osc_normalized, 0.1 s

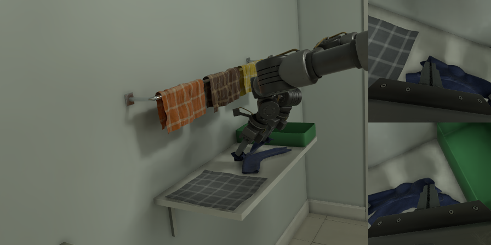R 657 -132 884, 56 -10 -82, -17 -99 0, 3. L 680 51 882, 57 7 -82, 11 -99 0, 3. Base. Camera 41 1253 1339, 57 -79 -23, -82 -56 -12

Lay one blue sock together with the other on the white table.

[-0.015, 0.003, -0.009, 0.000, 0.000, 0.000, 1.00, -0.017, -0.002, -0.009, 0.000, 0.000, 0.000, 0.89, 0.000, 0.000, 0.000]
